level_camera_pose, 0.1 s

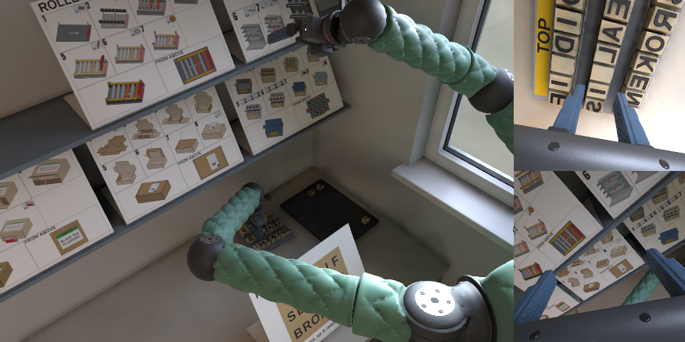R 57 498 981, -61 51 60, 79 46 41, 110. L -78 1382 1173, 0 100 0, 54 0 -84, 36. Base. Camera 1442, -3 67 74, 100 5 0
R514625495439551560579546541110 L480846543500600500554500416036 B500500500

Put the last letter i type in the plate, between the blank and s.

R514624495 L483837540500600500555500416036
